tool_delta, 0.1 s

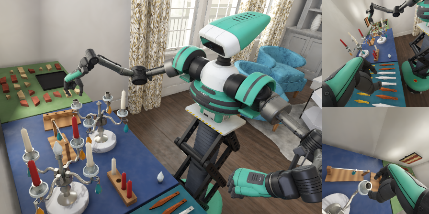R -391 586 1013, 3 100 3, -99 4 -10, 24, tips 15 20 125, 15 73 125, 7 43 74, -10 40 66, -21 40 59. L 287 543 441, 8 96 27, 88 6 -47, 14, tips 16 -26 124, 15 -67 125, 6 -43 74, -10 -40 66, -21 -39 59. Base. Camera 891, 5 52 85, 100 -9 0

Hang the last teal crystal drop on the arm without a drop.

R499499469500501500499t500500500i500500500m500500500l500500500 L500500500500500500499t500500500i500500500m500500500r500500500l500500499 B500500500
